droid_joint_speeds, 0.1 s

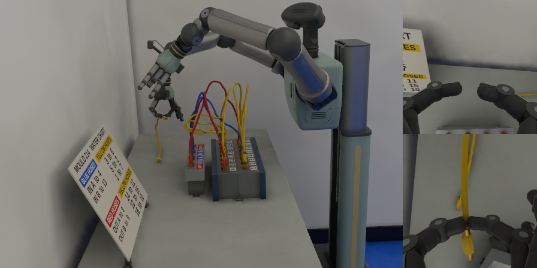R joints 120 9 -124 64 -71 36 -59, 670 -107 175, 9 4 -100, -92 -39 -9, 0, tips 0 -13 129, 23 78 145, 0 4 132, -23 77 145. L joints 146 47 -119 96 -63 10 -128, 673 278 403, 70 -12 -71, -4 -99 12, 17, tips 0 18 129, 23 -102 129, 0 -17 131, -23 -102 130. Torso joints 621. Base. Camera 458 1930 726, 2 -95 -30, -100 -1 -5

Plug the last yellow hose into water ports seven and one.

[0.44, 0.11, 0.09, 0.28, -0.07, -0.14, -0.18, 1.00, 0.000, 0.000, 0.000, 0.000, 0.000, 0.000, 0.000, 0.000, 0.000, 0.000, 0.000, 0.000, 0.00, -0.01, 0.00, 0.00, 0.00, 0.00, 0.01, 0.86, 0.000, 0.000, 0.000, 0.000, 0.000, 0.000, 0.000, 0.000, 0.000, 0.000, 0.000, 0.000, 0.000, 0.000, 0.000, 0.00]
